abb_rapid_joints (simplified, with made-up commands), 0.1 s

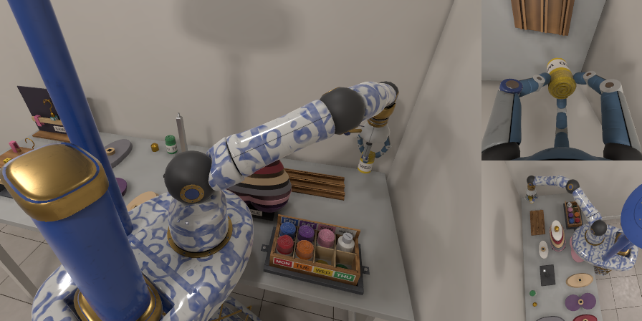R joints -137 -67 -127 60 -50 61 1, 686 -204 153, 22 1 -98, 98 4 22, 40, tips 0 -28 146, 25 15 146, -24 13 146. Torso joints 578. Base. Camera -227 -375 740, 62 51 -60, 63 -78 -2
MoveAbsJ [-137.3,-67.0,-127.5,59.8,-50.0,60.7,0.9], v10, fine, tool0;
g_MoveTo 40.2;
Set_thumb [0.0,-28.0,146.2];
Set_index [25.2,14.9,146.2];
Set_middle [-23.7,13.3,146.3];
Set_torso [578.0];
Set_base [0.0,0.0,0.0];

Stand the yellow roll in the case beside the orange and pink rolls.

MoveAbsJ [-128.9,-58.5,-126.2,76.5,-47.8,56.1,2.3], v800, fine, tool0;
g_MoveTo 25.3;
Set_thumb [0.0,-13.0,140.7];
Set_index [6.4,4.2,137.9];
Set_middle [-5.1,2.9,137.9];
Set_base [-0.1,0.1,0.0];
